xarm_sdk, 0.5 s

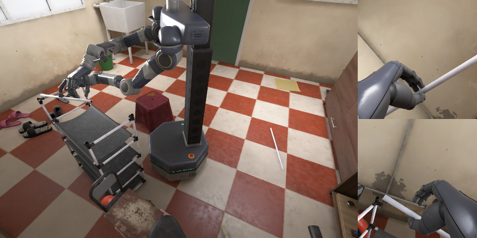R 517 194 897, 7 46 -88, 66 64 39, 34, tips 15 23 124, 24 72 125, 6 72 125, -10 40 66, -22 39 60. L 657 81 828, 45 76 -46, -47 -24 -85, 7, tips 15 -34 125, 24 -55 126, 6 -56 125, -10 -43 56, -22 -42 51. Base. Camera 179 984 1392, -14 -73 -67, -98 17 1
right.set_servo_cartesian([517.2, 193.9, 897.1, 156.2, -15.2, 140.8])
right.set_gripper_position(302)
right.move_thumb(15.0, 22.5, 124.0)
right.move_index(23.7, 71.6, 125.1)
right.move_middle(6.1, 71.5, 125.3)
right.move_ring(-10.1, 40.0, 66.4)
right.move_little(-21.6, 39.3, 60.0)
left.set_servo_cartesian([656.9, 80.8, 827.7, -118.6, 14.3, -38.3])
left.set_gripper_position(62)
left.move_thumb(15.3, -33.7, 125.3)
left.move_index(24.2, -55.4, 125.8)
left.move_middle(6.2, -56.1, 125.5)
left.move_ring(-9.9, -43.1, 55.6)
left.move_little(-21.8, -41.9, 51.2)
base.move(0.0, 0.0, 0.0)

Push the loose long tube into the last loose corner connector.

right.set_servo_cartesian([518.4, 203.4, 876.1, 156.1, -15.2, 140.8])
right.set_gripper_position(304)
right.move_thumb(15.1, 22.2, 124.1)
right.move_index(23.6, 71.6, 124.8)
right.move_middle(6.0, 71.7, 125.4)
right.move_ring(-10.1, 40.1, 66.4)
right.move_little(-21.2, 39.7, 59.6)
left.set_servo_cartesian([657.2, 80.8, 824.8, -118.7, 14.4, -38.4])
left.set_gripper_position(0)
left.move_thumb(17.9, -47.6, 121.3)
left.move_index(22.2, -48.4, 123.9)
left.move_middle(6.0, -51.7, 123.1)
left.move_ring(-10.0, -43.3, 55.2)
left.move_little(-21.2, -41.1, 51.8)
base.move(0.1, -0.1, 0.0)
